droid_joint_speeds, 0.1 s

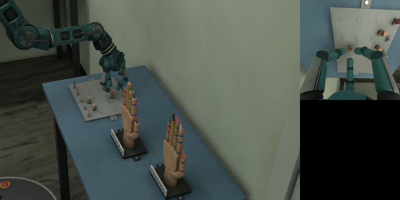R joints -48 16 69 -29 -55 -132, 408 302 60, 0 0 -100, -98 -18 0, 27, tips 0 -21 152, 19 11 152, -19 11 152. Torso joints 811. Base. Camera 905 -1133 1088, -19 79 -58, 96 27 5

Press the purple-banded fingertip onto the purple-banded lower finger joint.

[0.01, 0.03, -0.11, 0.00, 0.08, -0.05, 0.82, 0.000, 0.000, 0.000, 0.000, 0.000, 0.000, 0.000, 0.000, 0.000, 0.000, 0.000, 0.000, 0.00]
